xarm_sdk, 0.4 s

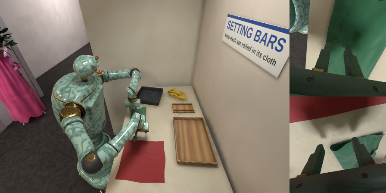R 480 -163 45, 0 43 -90, -100 2 1, 54. L 405 33 41, -6 -1 -100, 100 0 -6, 26. Base. Camera 577 -816 786, -7 82 -57, 100 5 -5
right.set_servo_cartesian([480.1, -162.7, 44.7, 179.1, 25.4, -91.7])
right.set_gripper_position(420)
left.set_servo_cartesian([404.8, 33.2, 41.1, -176.7, 0.3, 89.8])
left.set_gripper_position(201)
base.move(0.0, 0.0, 0.0)

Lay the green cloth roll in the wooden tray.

right.set_servo_cartesian([473.5, -135.6, 45.7, 179.2, 16.2, -91.3])
right.set_gripper_position(373)
left.set_servo_cartesian([424.3, 66.8, 46.6, -179.3, -0.1, 89.8])
base.move(0.1, 0.0, 0.0)
